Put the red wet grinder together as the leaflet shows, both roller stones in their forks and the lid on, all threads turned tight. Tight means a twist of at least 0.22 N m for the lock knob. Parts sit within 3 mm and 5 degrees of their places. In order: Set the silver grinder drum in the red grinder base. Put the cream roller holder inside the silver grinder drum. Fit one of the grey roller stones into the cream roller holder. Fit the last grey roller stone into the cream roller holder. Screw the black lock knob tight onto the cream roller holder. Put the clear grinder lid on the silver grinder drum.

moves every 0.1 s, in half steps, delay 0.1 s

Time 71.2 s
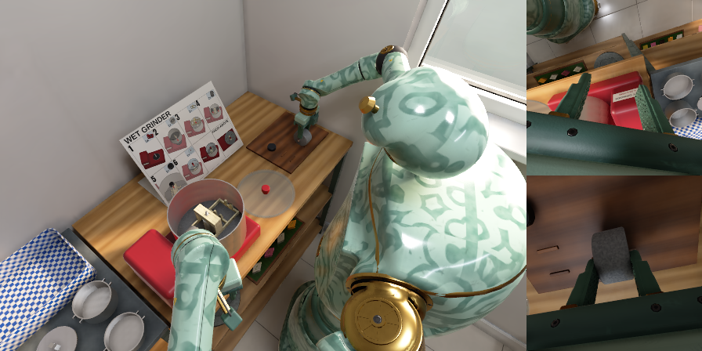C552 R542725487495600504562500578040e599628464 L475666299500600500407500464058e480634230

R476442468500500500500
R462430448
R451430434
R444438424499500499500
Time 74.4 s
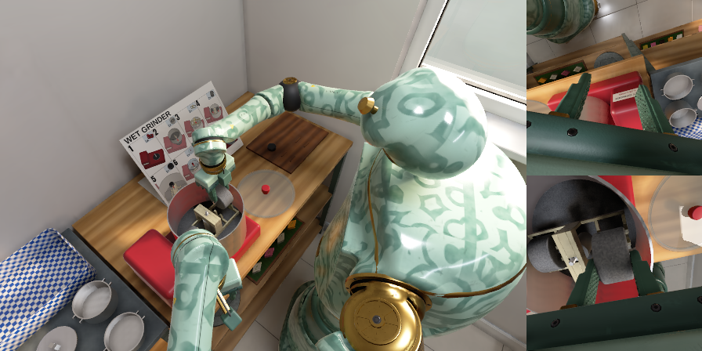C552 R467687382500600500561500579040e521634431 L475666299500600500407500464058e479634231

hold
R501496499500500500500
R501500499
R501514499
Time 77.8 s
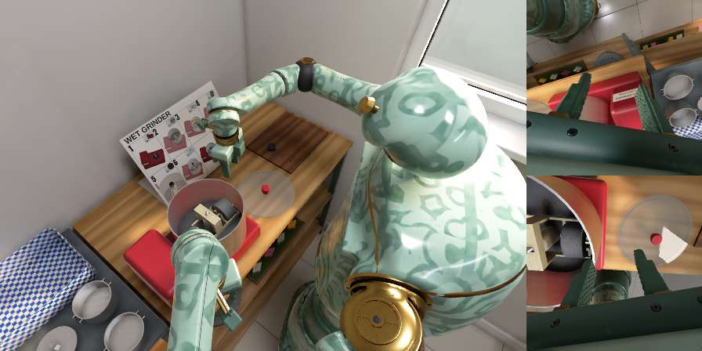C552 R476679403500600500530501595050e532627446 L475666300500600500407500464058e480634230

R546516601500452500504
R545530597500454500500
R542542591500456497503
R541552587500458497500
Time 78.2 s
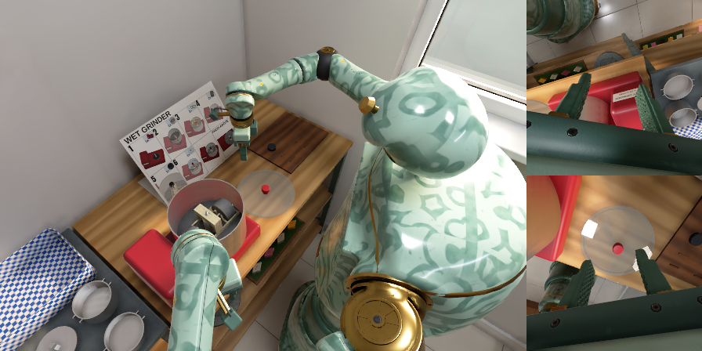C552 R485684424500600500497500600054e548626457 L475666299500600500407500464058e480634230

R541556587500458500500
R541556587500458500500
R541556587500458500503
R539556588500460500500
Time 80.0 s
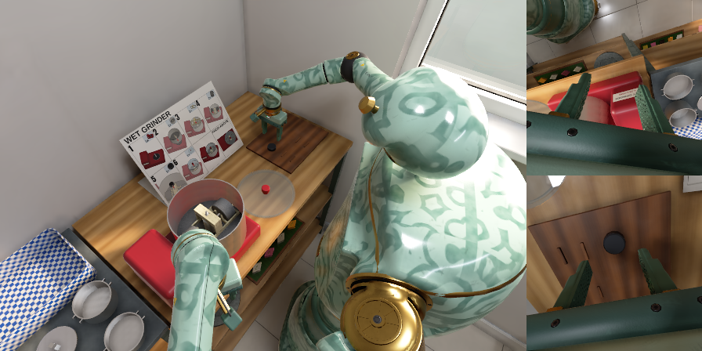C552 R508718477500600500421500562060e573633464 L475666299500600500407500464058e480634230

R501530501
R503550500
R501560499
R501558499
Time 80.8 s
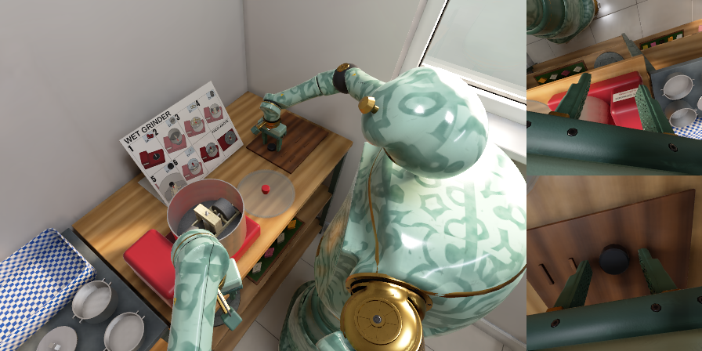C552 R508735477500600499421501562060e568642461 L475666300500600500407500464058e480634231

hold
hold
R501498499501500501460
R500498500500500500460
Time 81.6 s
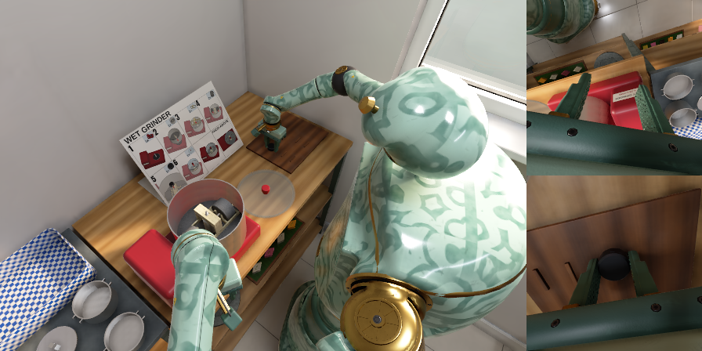C552 R508737477500600500421500562036e567643461 L475666299500600500407500464058e480634230

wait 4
R499480493500496500500
R494460484500492500500
R482438465500482500500
R473430443499472499500
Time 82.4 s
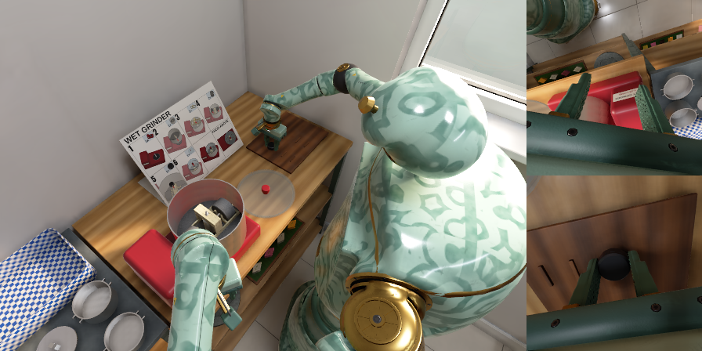C552 R508733476500600500420500560036e569641462 L475666300500600500407500464058e480634231

R464428427499462499500
R462432419499458499500
R458434414500456500500
R458434414500454500500
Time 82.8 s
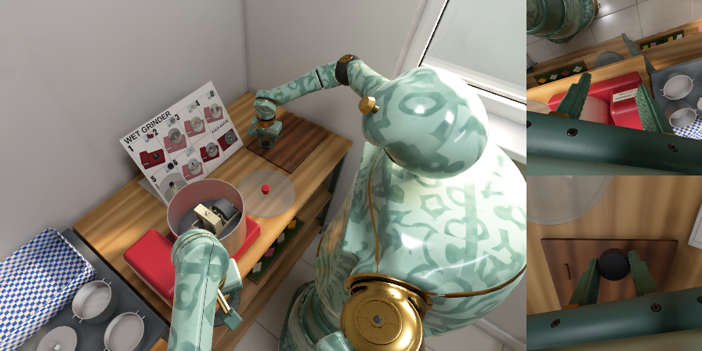C552 R501719462500600500408500538036e568634463 L475666299500600500407500464058e480634231

R459436413499454499500
R459436413499456499500
R458436414499456499500
R458434414499456499500
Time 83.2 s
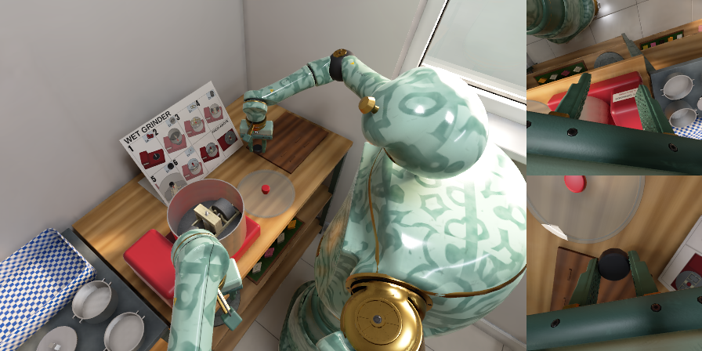C552 R493705444500600501400500506036e560629462 L475666299500600500407500464058e480634231

R459434413497456500500
R459436413499456501500
R459436416500456500500
R458436414500456500500
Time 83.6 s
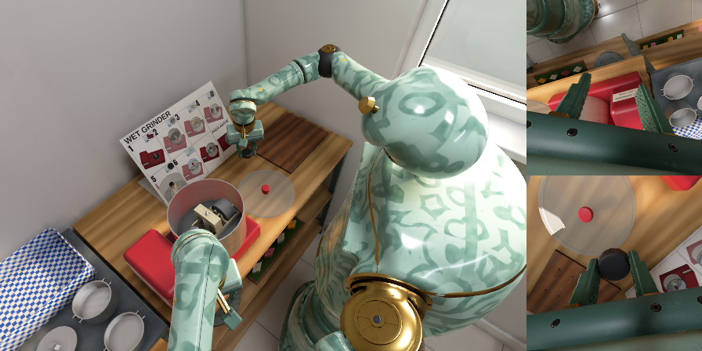C552 R484692426500600500403500475036e548624457 L475666299500600500407500464058e480634231

R458442411500454500500
R455450409500452500500
R454464404499450499500
R453478400497448500500
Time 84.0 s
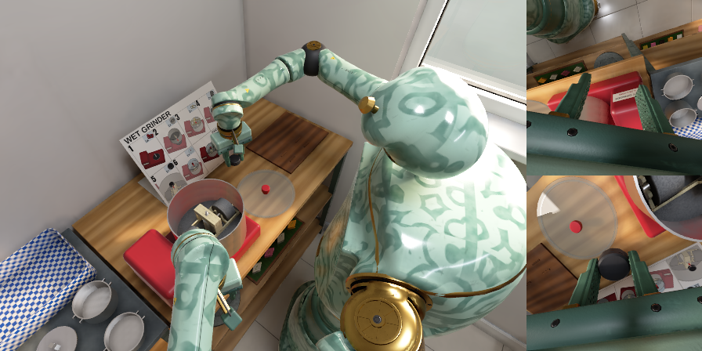C552 R476680408500600501417501444036e534616448 L475666299500600500407500464058e480634231

R451488398499448501500
R451492398499448501500
R451494401499450501500
R454494407499452501500
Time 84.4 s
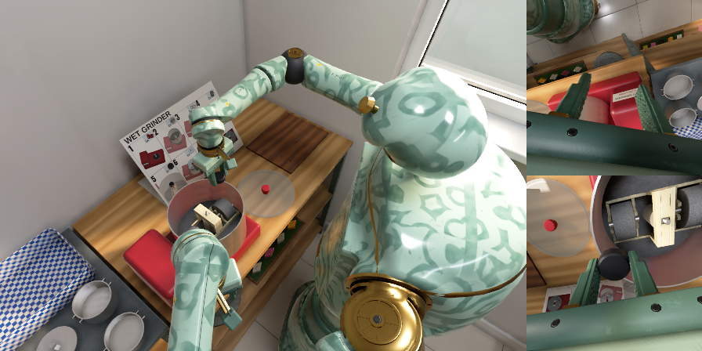C552 R466677387501600500444501417036e520613433 L475666299500600500407500464058e480634231

R464494427500462503500
R476496449500474503500
R489498475499488501500
hold
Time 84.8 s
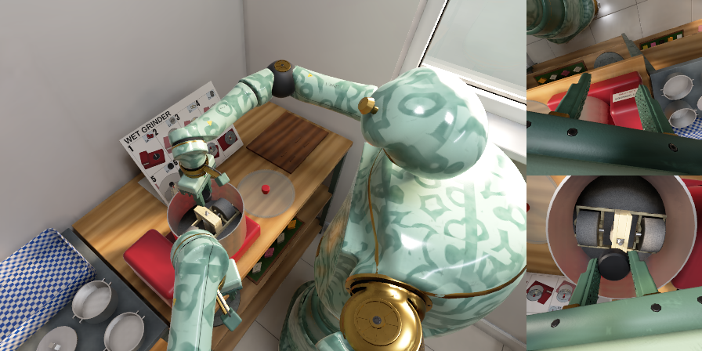C552 R458676371500600501469501405036e512612418 L475666299500600500407500464058e480634231

hold
hold
R501514499
R501530499
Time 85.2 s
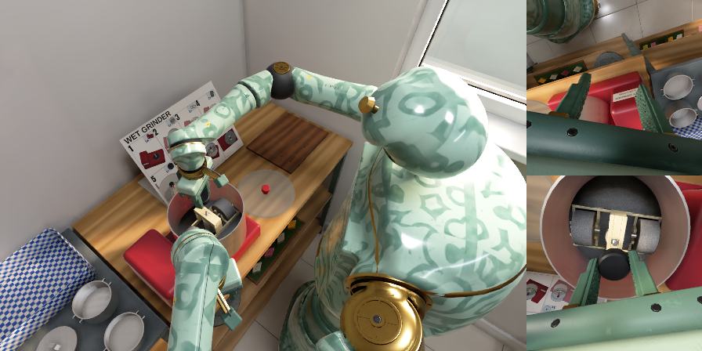C552 R458676370500600500470500405036e512613417 L475666300500600500407500464058e480634231

R503546500
R503550500
R503542500
R501530499
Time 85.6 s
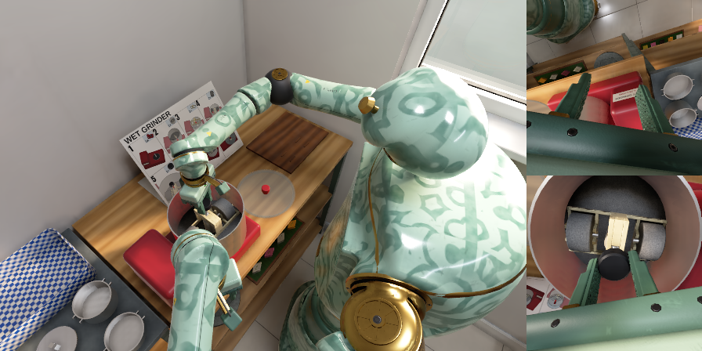C552 R458684370500600500470500405036e511617417 L475666299500600500407500464058e480634230

R501522499
R501520499
R500516500
R501516501
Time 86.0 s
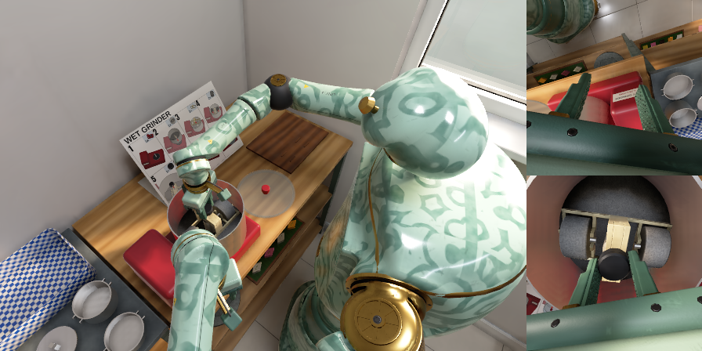C552 R458689369500600500470500405036e511621416 L475666299500600500407500464058e480634231

R501516501500498500500
hold
hold
hold
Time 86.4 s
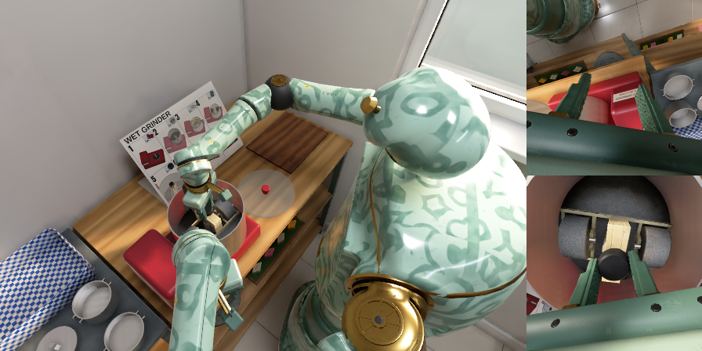C552 R458690369499600500471500404036e511621416 L476666299500600500407500464058e480634230

R501506501
R501500501
R501502501
R501506501
R501512501
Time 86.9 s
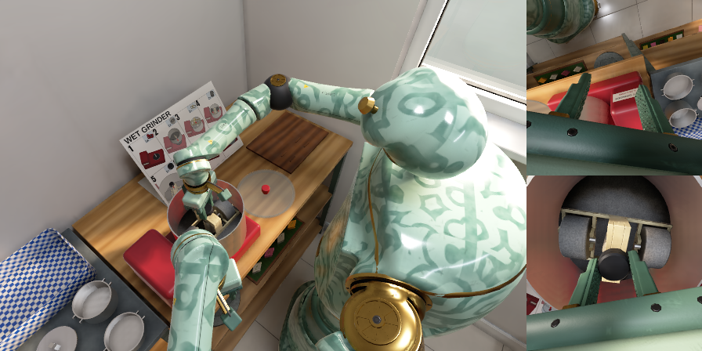C552 R458690369500600500471500404036e511621417 L475666299500600500407500464058e480634230

R501516501
R501518501
hold
hold
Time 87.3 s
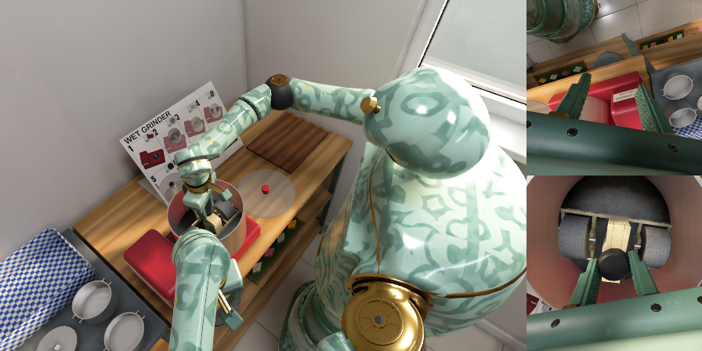C552 R458690369499600500471500404036e511621417 L476666299500600500407500464058e480634230

R500508503
R500500503
hold
R501506501
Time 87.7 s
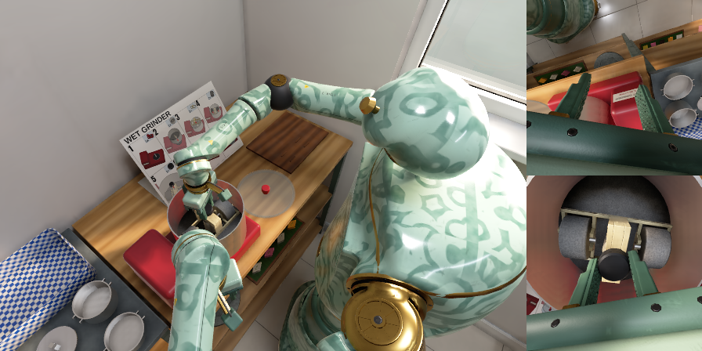C552 R458690369500600500471500404036e511621417 L475666299500600500407500464058e480634230

R503512500
R503516500
R503518500
hold
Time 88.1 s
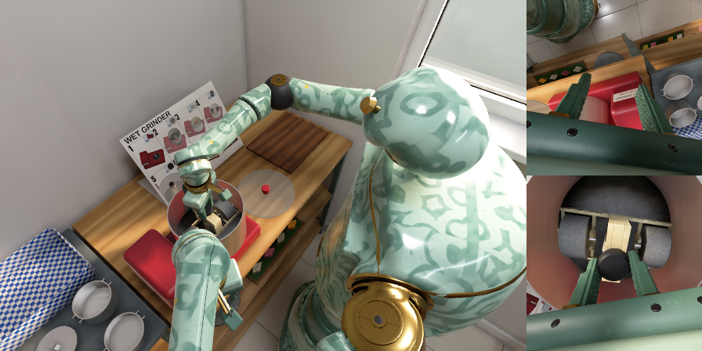C552 R458690370499600500471500404036e511621417 L476666299500600500407500464058e480634231

hold
hold
R500506500
R500500500
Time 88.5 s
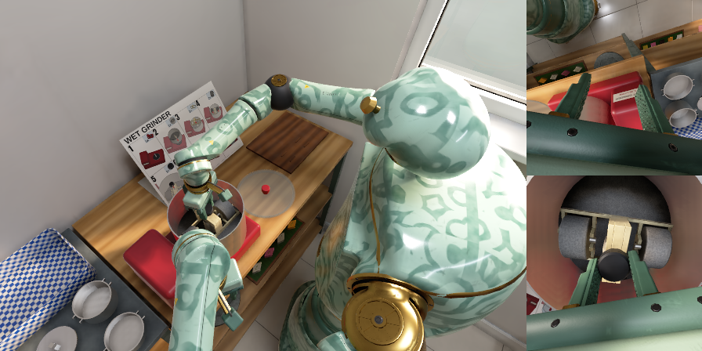C552 R458690370499600500471500404036e511621417 L476666299500600500407500464058e480634230

hold
R500506500
R503510500
R503512500
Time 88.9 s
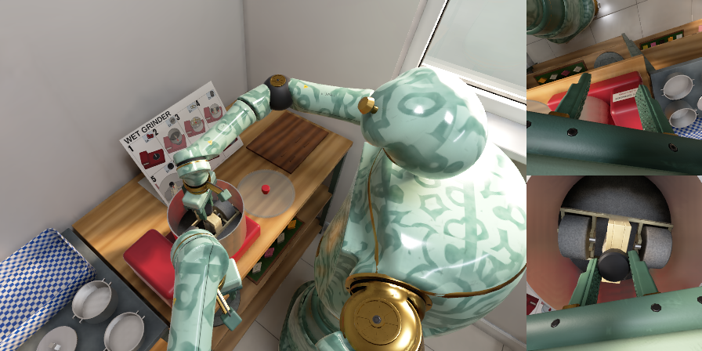C552 R458690370500600500471500404036e511621416 L475666299500600500407500464058e480634230

hold
R504508499
hold
hold
R503504500
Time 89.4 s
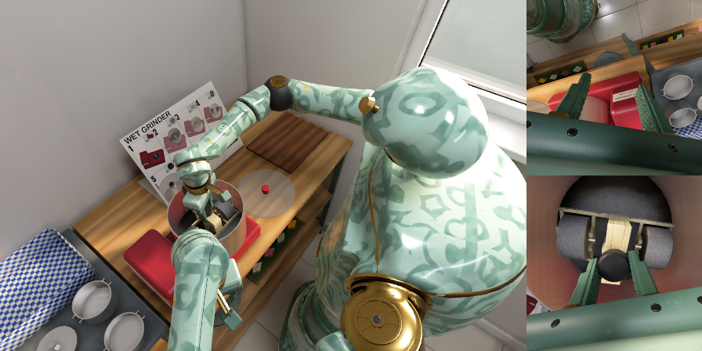C552 R458691370500600500471500404036e511621416 L475666299500600500407500464058e480634230

R500502500500500500510
R500500500500500500508
hold
hold
hold
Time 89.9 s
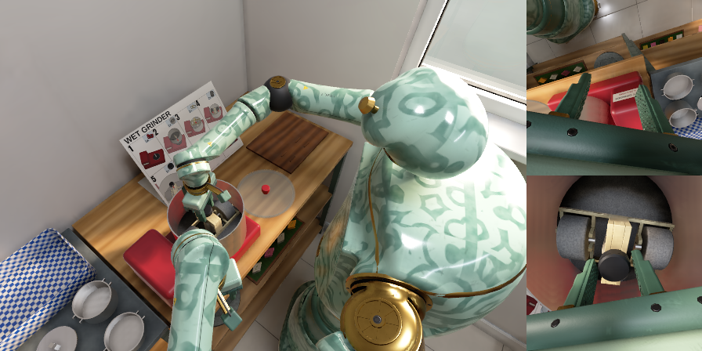C552 R458692370500600500471500404044e511622416 L475666299500600500407500464058e480634231

hold
R501500501500500500460
R501500501500500500460
R501500501500500500490
R500500500500500500490
R500500500500500500490
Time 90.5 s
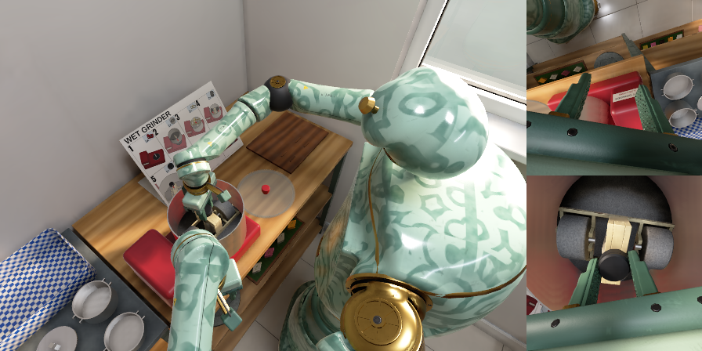C552 R458691370500600500471500404036e511622416 L475666299500600500407500464058e480634230

R500502500
R501504501500526500500e500514503
R501504501500570500500
R501504501500602500500
R500504500503614500500
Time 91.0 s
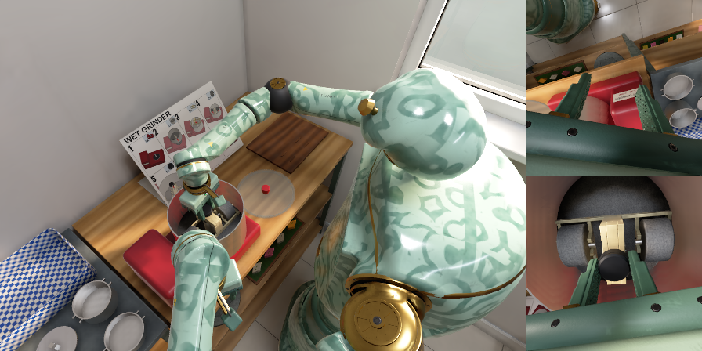C552 R458691370500600500451500413036e511623417 L475666299500600500407500464058e479634231

R501504501503616500500
R501504501503616500500e504524502
R501504501501618499500
R501504501500618500500
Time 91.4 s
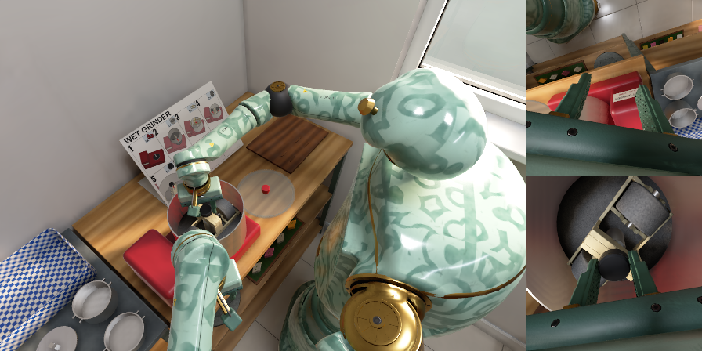C552 R457692370500600500401500486036e512627417 L475666299500600500407500464058e479634230

R503504500501616501500
R503504500503616500500
R503502500501618499500
R503502500500618500500e504532496
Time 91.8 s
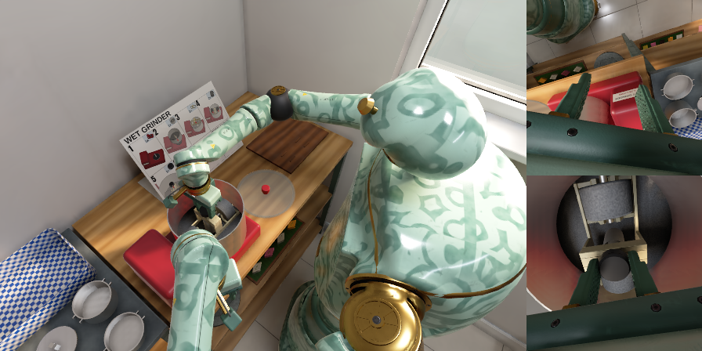C552 R457692370500600500423500564036e512630417 L475666299500600500407500464058e479634231

R503502500501618501500
R503502500501616501500
R503502500503616500500
R503502500501616499500
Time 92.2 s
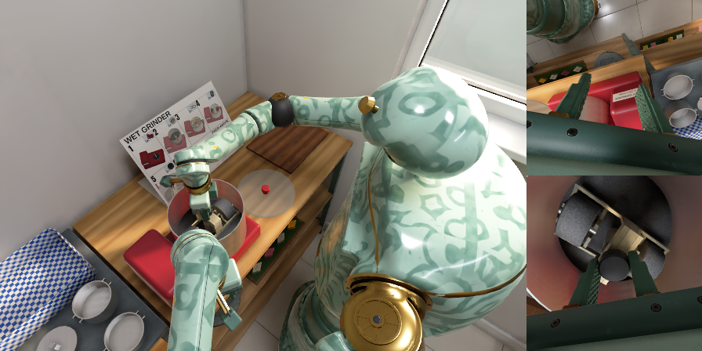C552 R457692370500600500495500600036e513636417 L475666299500600500407500464058e480634230

R503502500501618499500e500510497
R501502499503618500500e499500499
R503502497503616500500
R503502497501616499500e500500497
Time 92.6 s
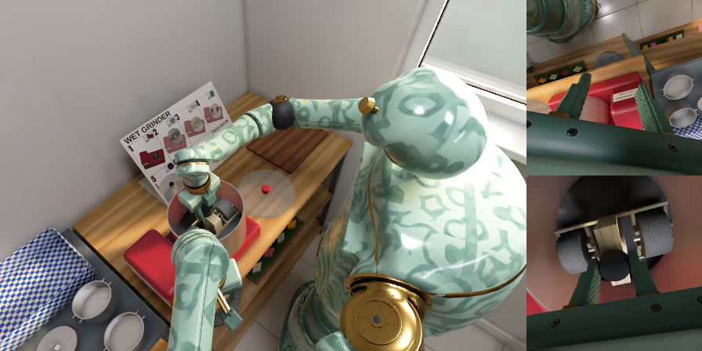C552 R457692370499600500571501570036e513638416 L475666300500600500407500464058e479634231

R503502497501616499500e499494499
R503502497501616499500e499496499
R501502499501616499500
R501502499501616499500e500502497
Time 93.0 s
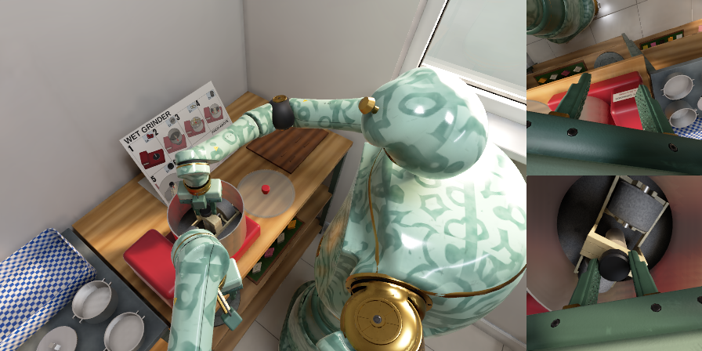C552 R457692370499600500600501494036e513638416 L475666300500600500407500464058e479634231

R501502499500616500500
R501502499500614500500
R501502499500590500500
R501502499500546500500
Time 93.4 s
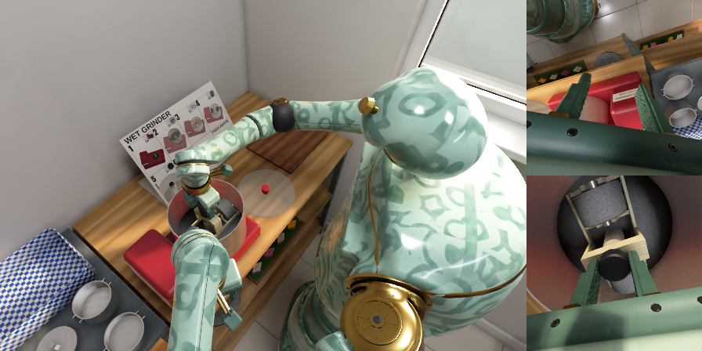C552 R458692370500600500571500430036e514640416 L475666299500600500407500464058e480634230

hold
hold
R501502499500500500512
hold
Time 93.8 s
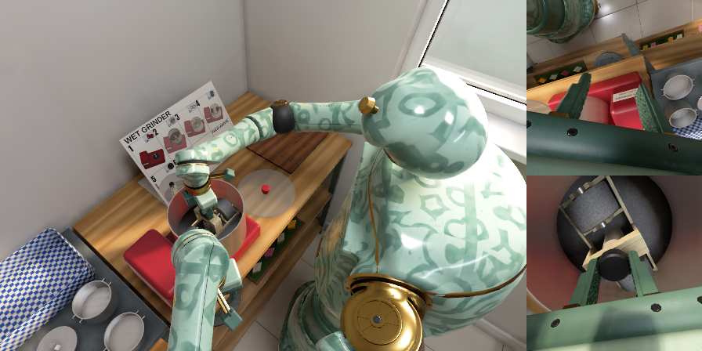C552 R458692370500600500555500417036e514641415 L475666299500600500407500464058e479634230

hold
hold
R500498500500492500500
R500498500500454500500
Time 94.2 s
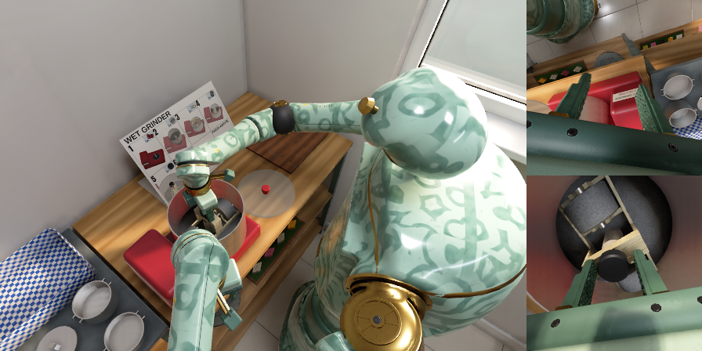C552 R458692370500600500555500417048e514641415 L475666299500600500407500464058e479634230

R500498500499412499500
R500498500499390499500
R500498500500384500500
R501498501499384501500
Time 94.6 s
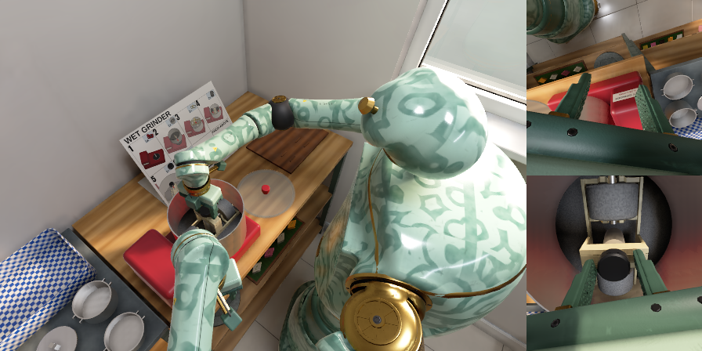C552 R457692370500600500593500464048e513638416 L475666299500600500407500464058e479634230

R503498500497386500500
R501498499499386499500
R500500500500384500500
R500500500500384500500
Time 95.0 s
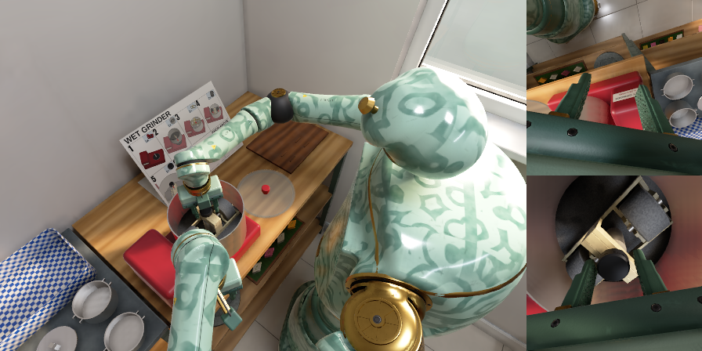C552 R458692370500600500589500545048e512632417 L475666300500600500407500464058e479634230

R501498501499386499500
R503498500499386499500
R500498500497384500500
R500500500497384500500
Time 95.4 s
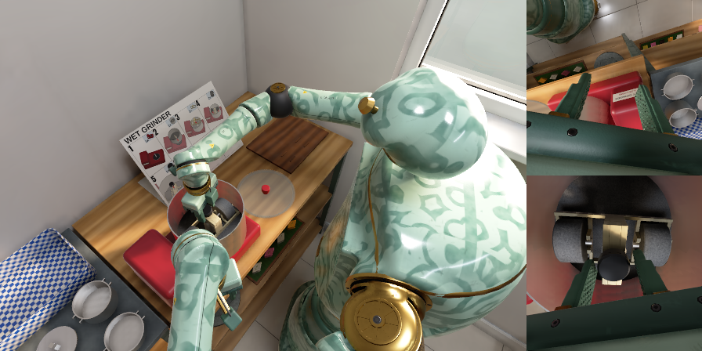C552 R458692370500600500537499593048e512628417 L475666299500600500407500464058e479634230

R500500500499386501500
R501498499500386500500
R503498500499384499500
R501498501499384499500
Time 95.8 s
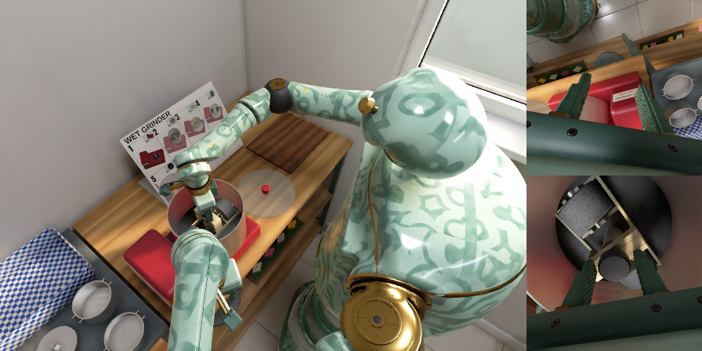C552 R458692370500600500447500585048e511624416 L475666299500600500407500464058e479634230

R499498501497386500500e500492500
R500500500497386500500
R503500500500386500500
R501498501500384500500
